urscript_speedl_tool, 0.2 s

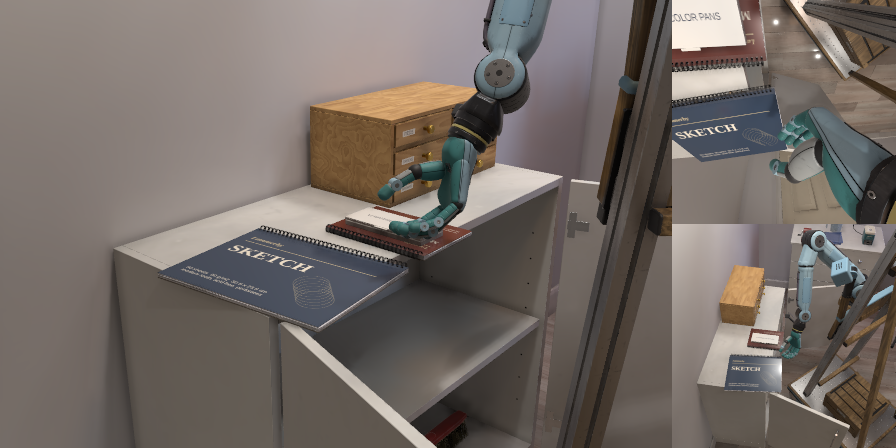R 83 350 1011, -93 31 -21, 35 92 -17, 32, tips 15 23 124, 21 71 125, 4 71 126, -12 72 122, -27 73 109. Camera 1270, 0 35 94, 100 0 0

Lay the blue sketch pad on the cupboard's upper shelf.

speedl(in_tool([-0.030, 0.060, 0.020, 0.50, 0.52, -0.01]), a=5)
rq_move(169)
set_thumb([0.000, 0.000, 0.000])
set_index([0.000, 0.000, 0.000])
set_middle([0.000, 0.000, 0.000])
set_ring([0.000, 0.000, 0.000])
set_little([0.000, 0.000, 0.000])
